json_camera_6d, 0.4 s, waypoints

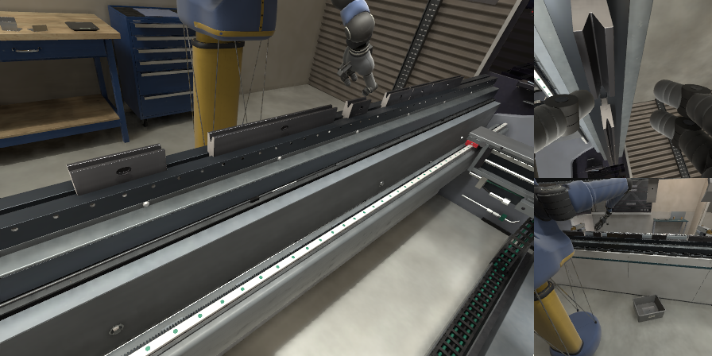R 328 -334 1020, 28 31 91, -56 -72 42, 52, tips 0 -38 176, 15 37 178, -15 37 178. Camera 1421, 14 -79 -60
{"arm": {"position": [0.328, -0.334, 1.020], "rotation": [-0.780, 0.625, 0.025, -0.560, -0.716, 0.418], "gripper": 0.052, "thumb": [0.000, -0.038, 0.176], "index": [0.015, 0.037, 0.178], "middle": [-0.015, 0.037, 0.178]}}

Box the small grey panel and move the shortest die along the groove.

{"arm": {"position": [0.261, -0.401, 1.045], "rotation": [-0.823, 0.559, 0.098, -0.453, -0.752, 0.480], "gripper": 0.052, "thumb": [0.000, -0.038, 0.176], "index": [0.015, 0.037, 0.178], "middle": [-0.015, 0.037, 0.178]}}
